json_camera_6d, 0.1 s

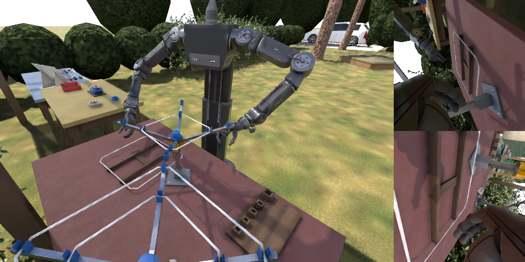R -407 16 992, -58 77 -24, 77 43 -48, 40, tips 13 13 104, 20 65 105, 6 66 105, -8 34 55, -18 33 50. L 134 52 862, -43 84 -34, 86 27 -42, 40, tips 13 -13 104, 20 -65 105, 6 -66 105, -8 -34 55, -18 -33 50. Base. Camera 641, 1 -86 -52
{"right": {"position": [-0.407, 0.016, 0.992], "rotation": [0.265, 0.465, 0.844, 0.768, 0.428, -0.477], "gripper": 0.040, "thumb": [0.013, 0.013, 0.104], "index": [0.020, 0.065, 0.105], "middle": [0.006, 0.066, 0.105], "ring": [-0.008, 0.034, 0.055], "little": [-0.018, 0.033, 0.050]}, "left": {"position": [0.134, 0.052, 0.862], "rotation": [0.261, 0.475, 0.840, 0.864, 0.273, -0.423], "gripper": 0.040, "thumb": [0.013, -0.013, 0.104], "index": [0.020, -0.065, 0.105], "middle": [0.006, -0.066, 0.105], "ring": [-0.008, -0.034, 0.055], "little": [-0.018, -0.033, 0.050]}, "base": [0.000, 0.000, 0.000]}

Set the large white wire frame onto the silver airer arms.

{"right": {"position": [-0.409, 0.022, 0.999], "rotation": [0.263, 0.458, 0.849, 0.767, 0.434, -0.472], "gripper": 0.034, "thumb": [0.013, 0.019, 0.104], "index": [0.020, 0.060, 0.105], "middle": [0.006, 0.061, 0.105], "ring": [-0.008, 0.034, 0.055], "little": [-0.018, 0.033, 0.050]}, "left": {"position": [0.124, 0.057, 0.861], "rotation": [0.261, 0.475, 0.840, 0.864, 0.273, -0.423], "gripper": 0.035, "thumb": [0.013, -0.018, 0.104], "index": [0.020, -0.060, 0.105], "middle": [0.006, -0.061, 0.105], "ring": [-0.008, -0.034, 0.055], "little": [-0.018, -0.033, 0.050]}, "base": [0.000, 0.000, 0.000]}
